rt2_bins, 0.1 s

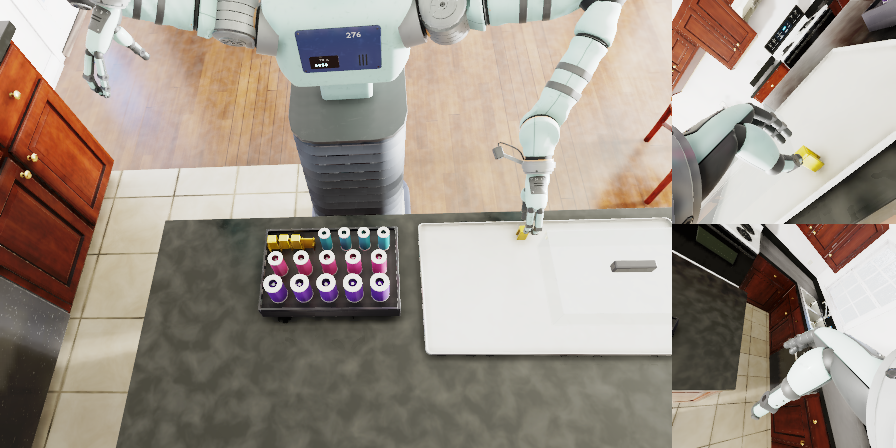R 327 -356 466, 0 0 -100, 83 -56 0, 81, tips 13 -10 103, 18 89 104, 3 90 105. L 437 403 70, 26 0 -96, -96 0 -26, 27, tips 13 -20 104, 18 -59 105, 4 -59 105. Base. Camera 952 82 1046, -47 -9 -88, -2 100 -10

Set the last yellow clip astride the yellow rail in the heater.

0 128 128 128 128 128 128 0 128 128 128 128 128 128 128 128 128 128 128 128 128 128 128 170 128 128 128 128 128 128 128 128 128 128 128 128
